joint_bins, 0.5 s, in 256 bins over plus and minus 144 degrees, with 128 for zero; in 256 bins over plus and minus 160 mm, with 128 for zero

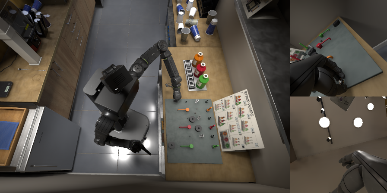R joints -20 14 -2 138 28 50 -29, 353 -244 372, 80 -18 57, -57 3 82, 81, tips 13 -10 103, 18 89 104, 3 90 105, -11 90 102, -24 88 86. L joints 69 82 -103 116 91 -26 -30, 392 288 22, 0 -1 -100, -59 80 -1, 12, tips 13 -25 105, 20 -50 106, 6 -50 106, -9 -34 55, -18 -32 51. Torso joints 771. Base. Camera 396 -308 1275, -19 37 -91, 91 42 -1

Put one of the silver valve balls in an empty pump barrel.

128 128 128 128 128 128 128 255 128 128 128 128 128 128 128 128 128 128 128 128 128 128 128 128 128 128 128 128 128 128 0 129 120 125 128 130 127 127 131 126 128 128 126 129 127 126 128 128 128 128
